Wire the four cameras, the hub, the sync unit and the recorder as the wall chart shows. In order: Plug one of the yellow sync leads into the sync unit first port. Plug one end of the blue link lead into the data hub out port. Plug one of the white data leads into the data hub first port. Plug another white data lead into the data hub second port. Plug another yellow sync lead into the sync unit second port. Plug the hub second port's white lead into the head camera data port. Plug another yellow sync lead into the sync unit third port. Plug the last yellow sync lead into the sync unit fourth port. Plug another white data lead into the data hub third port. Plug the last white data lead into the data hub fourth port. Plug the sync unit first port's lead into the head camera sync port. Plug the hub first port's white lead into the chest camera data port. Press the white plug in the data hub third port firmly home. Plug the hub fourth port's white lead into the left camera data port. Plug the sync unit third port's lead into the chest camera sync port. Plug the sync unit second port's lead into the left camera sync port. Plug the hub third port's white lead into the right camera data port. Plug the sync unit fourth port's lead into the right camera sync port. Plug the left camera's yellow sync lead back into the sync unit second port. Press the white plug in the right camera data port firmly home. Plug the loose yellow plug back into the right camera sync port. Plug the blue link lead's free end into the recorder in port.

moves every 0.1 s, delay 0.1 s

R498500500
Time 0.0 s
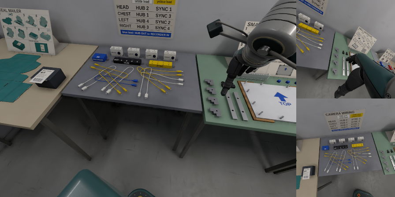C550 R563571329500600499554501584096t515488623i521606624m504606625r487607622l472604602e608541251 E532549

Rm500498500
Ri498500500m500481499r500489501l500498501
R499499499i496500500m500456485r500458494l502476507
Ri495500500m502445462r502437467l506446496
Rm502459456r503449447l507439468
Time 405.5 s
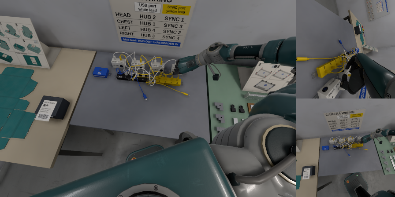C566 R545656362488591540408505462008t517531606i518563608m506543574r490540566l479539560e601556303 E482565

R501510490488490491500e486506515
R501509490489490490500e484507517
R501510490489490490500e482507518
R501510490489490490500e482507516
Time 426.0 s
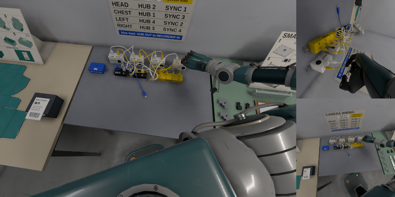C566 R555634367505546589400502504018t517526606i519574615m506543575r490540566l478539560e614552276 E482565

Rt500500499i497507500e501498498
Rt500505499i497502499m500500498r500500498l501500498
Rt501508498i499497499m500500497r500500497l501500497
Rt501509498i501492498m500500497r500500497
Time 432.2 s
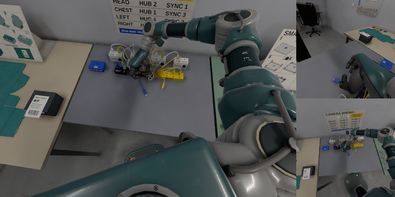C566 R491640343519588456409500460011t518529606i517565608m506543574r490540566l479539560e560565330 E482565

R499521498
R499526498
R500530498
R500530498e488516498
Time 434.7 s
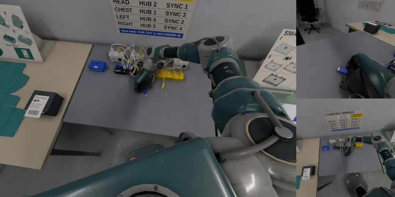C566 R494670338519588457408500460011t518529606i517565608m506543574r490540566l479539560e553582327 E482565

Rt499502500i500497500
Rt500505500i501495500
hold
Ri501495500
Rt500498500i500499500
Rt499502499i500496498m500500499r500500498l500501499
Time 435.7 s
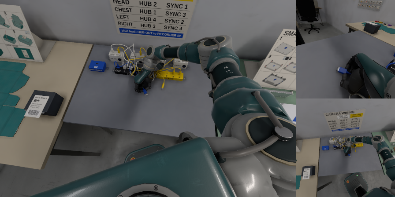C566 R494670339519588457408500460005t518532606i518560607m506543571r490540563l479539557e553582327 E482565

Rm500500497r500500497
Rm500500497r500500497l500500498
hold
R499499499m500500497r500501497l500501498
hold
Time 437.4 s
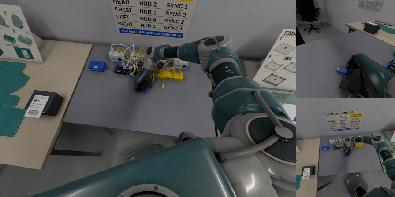C566 R494670339519588457408500460012t518528606i517567608m506543574r490540566l478539559e553582327 E482565

R500498498t499498500
R500493498t499502499i500497499m500500499
R500486498t500506498i501495498m500500497r500500497l500500498
R502478498502501501500t501508497i501493497
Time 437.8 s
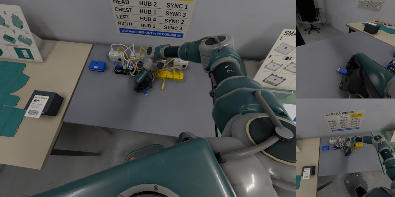C566 R494668338519588457408500460010t517529606i518565607m506543573r490540565l479539559e555580327 E482565

R504472498503503501500t500502501i500499501m500500501r500500501l500500501
R506468499505505502500t500499501i500500501r500500502l500500501e529476499
R509468500506506502500t500496502i500502502l500500502
R514474501507509502500t500499501i500501501
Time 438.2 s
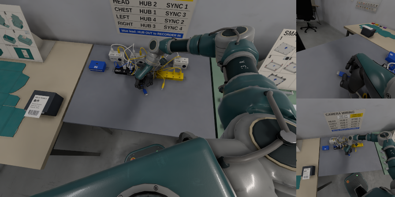C566 R496657338515591461406500465007t518531606i518563607m506543573r490540566l479539559e563574326 E482565

R518481503507512502500
R522487505507515502500
R525492507507517502500
R526495507508518502500e535489479
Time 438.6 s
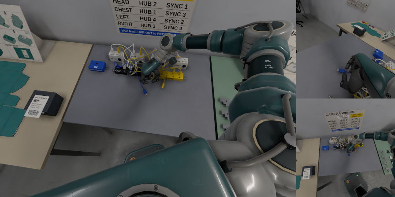C566 R505650341505595470401501485008t518531607i518564608m506543574r490540566l478539560e582565319 E482565

R526495507508518501500e532488479
R525496507508517500500e529488479
R524499507507517500500
R521504507507515499500
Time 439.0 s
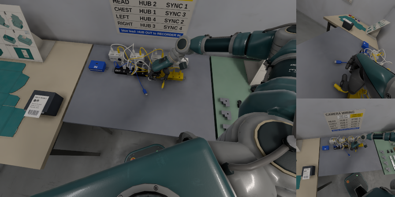C566 R515649345498598480401500510008t518531607i518564608m506543574r490540566l478539560e594560311 E482565

R518510507506513499500
R513515506504509499500
R510517506503507499500
R505513504503504499500
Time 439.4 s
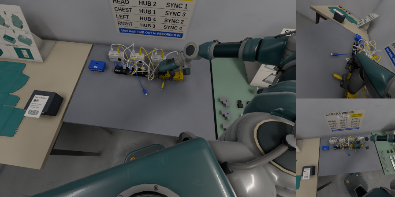C566 R521654348497599486403500524008t518531607i518564608m506543574r490540566l478539560e597560308 E482565

R503508502502503500500
R501503501
R500501499
hold
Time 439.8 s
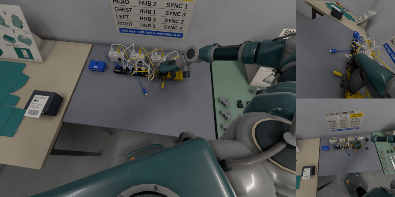C566 R522657349497599489404500528008t518531607i518564608m506543574r490540566l478539560e597562307 E482565

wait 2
R499503498
R498508497499501500500
R497515495498501500500
R497518495498501500500
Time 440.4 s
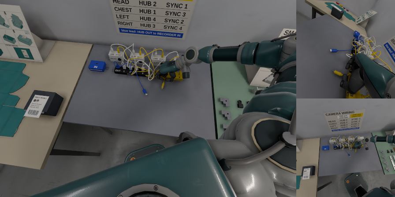C566 R522659349496599488404500528008t518531607i518564608m506543574r490540566l478539560e596564308 E482565

R499518496498501500500
R499514497
R499511499
R499509499
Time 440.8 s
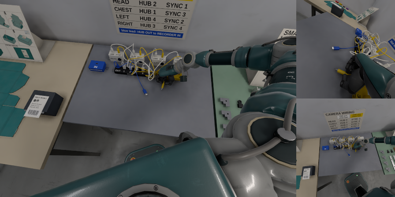C566 R521666348496599485404501529008t518531607i518564608m506543574r490540566l478539560e595567309 E482565

R500506499
R500504499l501500500
hold
hold
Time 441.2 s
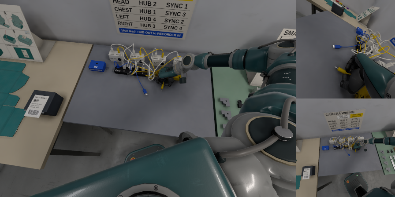C566 R521669348496599486404500529008t518531607i518564608m506543574r490540566l479539560e594569309 E482565

hold
Rt500505500i500495500
hold
Ri500495500
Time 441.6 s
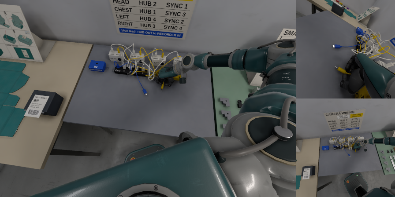C566 R521669348496599486404500529005t518533607i518561608m506543574r490540566l479539560e594569309 E482565

Ri501494500
hold
Rt500501499i501494499
Rt500500498i500497498
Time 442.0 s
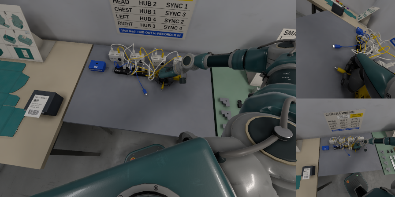C566 R521669348496599486404500529000t517535607i519556609m506543574r490540566l479539560e594569309 E482565

Rt501504497i501494496m500500498r500501498l500500498
Rt501508496i502492495m500500497r500500497
Ri502492496m500500497l501500497
Rt500505498i500496499m500500497r500500497
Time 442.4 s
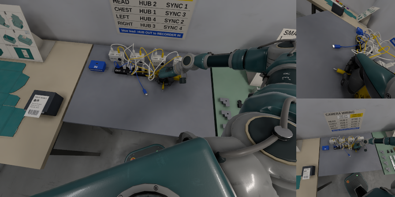C566 R521668348496599486404500529000t518535606i519553607m506543572r490540564l479539558e594569309 E482565

Rt500501500m500500497r500500497l500500498
Rm500500497l500500498
Rt500502502i500499502m500500505r500500504l500500503
Rt500503502
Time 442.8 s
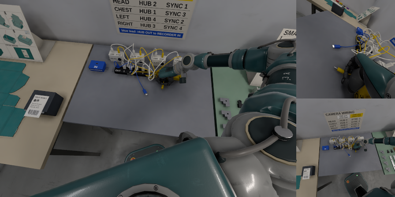C566 R521668348496599486404500529000t518539605i520550605m506543568r490540561l479539555e594569309 E482565

R499500499500500500500i500498501
Rt500504501i500497500
R499501499
Rt500504500
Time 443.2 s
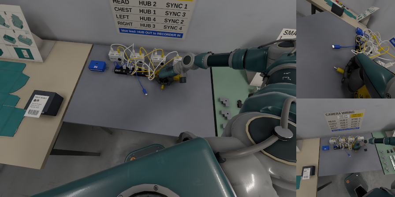C566 R521668349496599486404500529000t517540606i519550607m506543574r490540566l479539559e594569309 E482565

Rt500501500i500502500
Rt500494499i499509500
Rt500488501i498512500
Rt500487502i498511501l500500501
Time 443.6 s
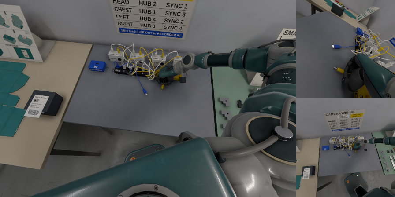C566 R521668349496599486404500529000t517538606i519555607m506543574r490540566l479539559e594569309 E482565

Rt500495500
Ri500502500
Rt500502499
hold
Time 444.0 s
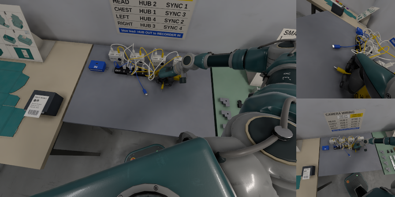C566 R521668348496599486404500529009t517530606i518564608m506543574r490540566l479539560e594569309 E482565

R500500498
R500501496502500499500
R499501494505499498500
R498502493507498497500
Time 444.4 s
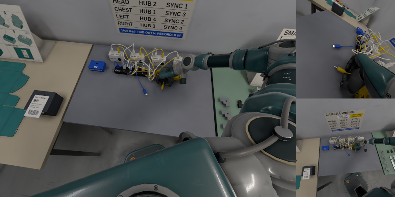C566 R522669348497599488404500529008t517530606i518564608m506543574r490540566l479539560e594569309 E482565

R498502493508498497500
R498502494506499498500
R499501497
R499501498
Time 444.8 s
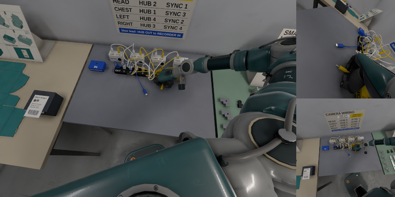C566 R521670346500600497404501527008t517530606i518564608m506543574r490540566l479539560e595566309 E482565

hold
hold
Rt500503500i500496500
Rt500504500i500495500
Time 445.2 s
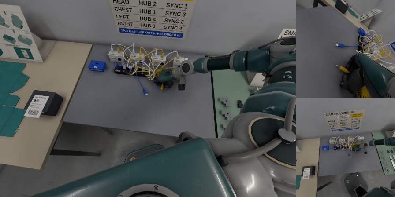C566 R521670346500600497404501527008t517531607i518563608m506543574r490540566l479539560e595567309 E482565

Rt500504500i500495500
Rt500503500i501495500
Ri501495500
Rt500498499i500499499
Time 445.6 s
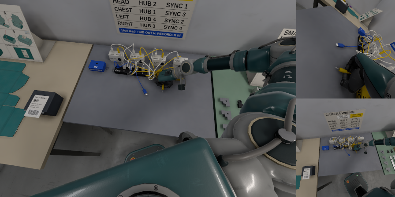C566 R521670346500600497404501527001t517534607i519558609m506543574r490540566l479539560e595567309 E482565

Rt501502498i501496498m500500499r500500499l500500499
Rt501506497i501493496m500500497r500500497l500500497
R499500498t501508497i502492496l501500497
R499500496m500500497r500500497
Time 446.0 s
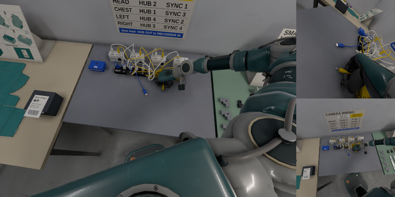C566 R521670346500600497404501527000t518534606i519556607m506543572r490540564l478539558e595567309 E482565

R498499493499500501500i501492496m500500497r500500497l501501497
R497499489498500501500t500507497m500500497
R496499486497500501500m500500497r500500497
R496499485496500501500t501508497m500500497r500500497l500500498
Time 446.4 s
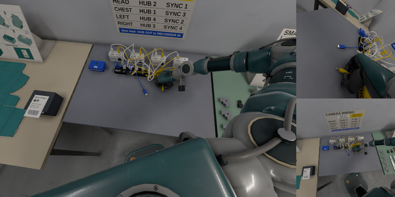C566 R520670343499600494404500527000t517535606i519556608m506543568r490540561l479540555e595567308 E482565

R496499486
R497499489498500500500m500500497r500501497l500500498
R497499493498500500500t501507497
Rt501503498i501497497m500500501r500500501l500500501
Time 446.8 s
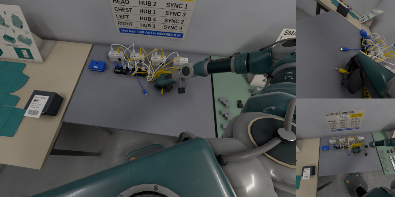C566 R519670339498600491404501527000t517535606i518556608m507544565r490541558l479540553e596567308 E482565

Rt501497501i500504499m500500506r500499504l501498503
Rt500495501i499507500m500501508r499502506l500499505
Rt500494501i499507500m500500506r500500507
Rt500496500m500500504r500501504l500500503
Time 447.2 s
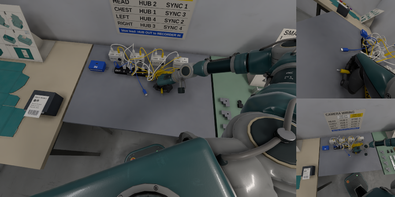C566 R519670338498599490404501527008t517531607i518563608m507544572r490541563l478539557e595567308 E482565

Rt500499500
Rr500499501l501500502
Rr500499501
R500500499497500501500i500499500l500500501
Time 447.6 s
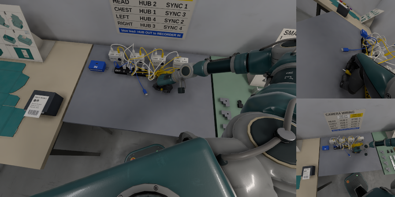C566 R519670338498599490404501527009t518530607i518565607m507543574r490540566l479539559e595567308 E482565

R500499500493500502500
R500499501488500503500
R499498501485499504500
R500499501483500505500
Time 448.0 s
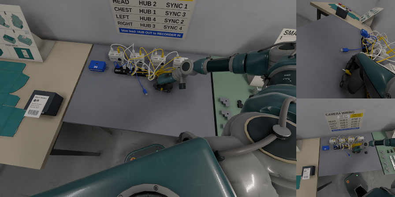C566 R519670338494597475404501526009t518530607i518564608m507543574r490540566l479539560e594571308 E482565

R500499501484500504500
R500499500488500503500
R499499500492500502500
R499499499496500501500e495501504
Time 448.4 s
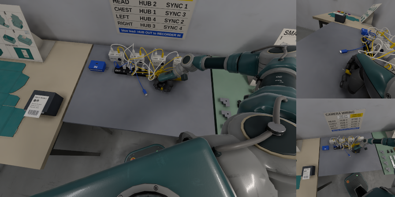C566 R519669338489590458404500526009t518530607i518564608m507543574r490540566l479539560e591575309 E482565

hold
hold
R500500499
hold
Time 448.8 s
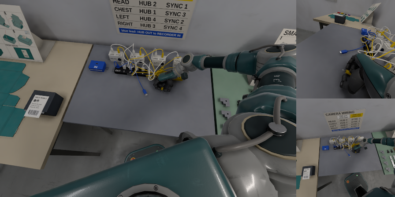C566 R519669338489590457404500526009t518530607i518564608m507543574r490540566l479539560e591574310 E482565

hold
R499499500502500500500
R499499501505500499500
R500498503510499498500
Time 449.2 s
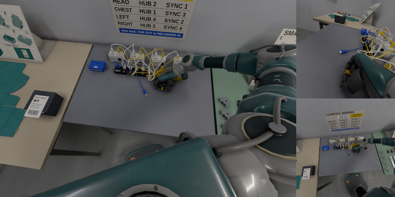C566 R519669339489591460404500526009t518530607i518564608m507543574r490540566l479539560e591574310 E482565

R501498504513498497500
R501498506514499496500
R500499507514499496500
R500500508513499497500
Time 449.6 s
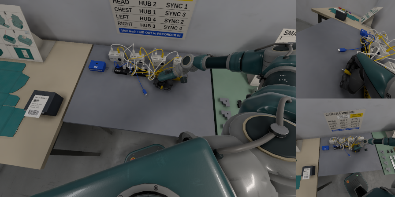C566 R520669342494597477403500524009t518530607i518564608m507543574r490540566l479539560e594571309 E482565

R501500508511499498500
R501500505508500498500
R500500503506500498500
hold
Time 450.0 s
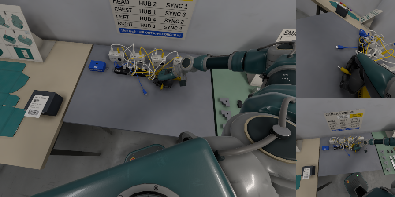C566 R521670346497599489403500524009t518530607i518564608m507543574r490540566l479539560e594570308 E482565

hold
hold
hold
hold
R498500499498501501500t500501499
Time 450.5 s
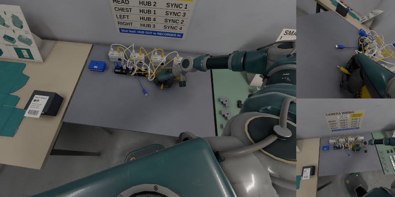C566 R520670346498599490403500523009t518530607i518564608m507543574r490540566l479539560e594569308 E482565

R498501500496502501500
R498501500495503502500
R498501501495503502500
hold
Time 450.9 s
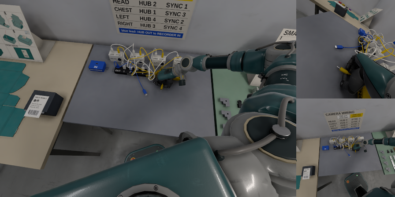C566 R520670346495599485404499527008t518531606i518564608m507543574r490540566l479539560e593571309 E482565

hold
hold
Rt500504500i501495500
hold
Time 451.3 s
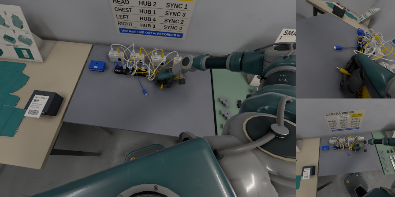C566 R519670347494599484404499527008t518531606i518564608m507543574r490540566l479539559e593571309 E482565

Ri500495500
Rt500502500i500495500
Ri500495500
Rt500498500i500499500
